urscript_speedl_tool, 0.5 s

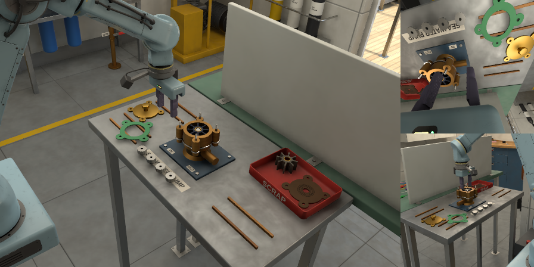R -78 577 892, 1 100 0, -63 0 78, 49. Base. Camera 717, 3 60 80, 100 -4 0

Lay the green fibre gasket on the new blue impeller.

speedl(in_tool([0.140, 0.172, 0.022, 0.00, 0.01, 0.00]), a=5)
rq_move(119)
set_base([0.000, 0.000, 0.000])
